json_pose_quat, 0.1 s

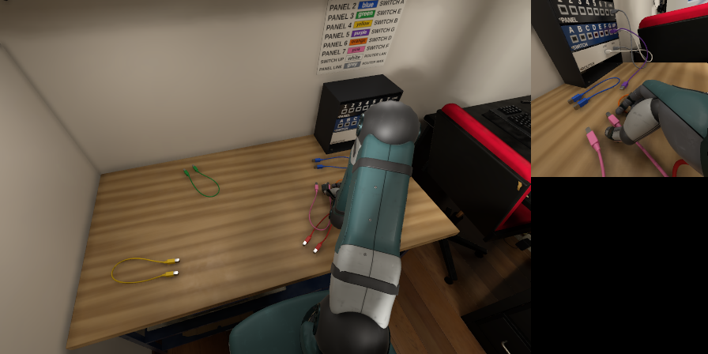R 533 -239 813, 76 18 -63, 23 -97 0, 17, tips 15 24 124, 15 69 125, 6 44 74. Base. Head -15 49. Camera 16 153 1562, 64 -17 -75, -26 -97 0
{"arm": {"position": [0.533, -0.239, 0.813], "rotation": [0.049, -0.896, -0.106, -0.428], "gripper": 0.017, "thumb": [0.015, 0.024, 0.124], "index": [0.015, 0.069, 0.125], "middle": [0.006, 0.044, 0.074]}, "base": [0.000, 0.000, 0.000], "head": [-0.259, 0.850]}

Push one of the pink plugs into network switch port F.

{"arm": {"rotation": [0.050, -0.896, -0.107, -0.428], "gripper": 0.013, "thumb": [0.015, 0.028, 0.124], "index": [0.015, 0.065, 0.125]}, "base": [0.000, 0.000, 0.001]}
